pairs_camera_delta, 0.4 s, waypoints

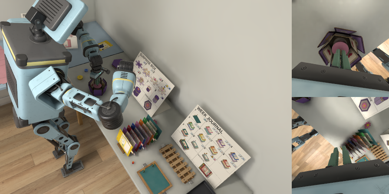R -128 -17 1280, -13 66 74, 99 3 15, 13. L -363 -107 1624, -12 67 73, -42 63 -65, 5. Base. Camera 1267, 13 -66 -74

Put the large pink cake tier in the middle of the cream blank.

R: position x=+0 y=+0 z=+0 rotation rx=-0.1 ry=+0.1 rz=+0.1 | L: position x=-4 y=+18 z=+19 rotation rx=+0.0 ry=+0.1 rz=-0.1 grip=-5 | base forward=+0 left=+0 turn_left=+0.0
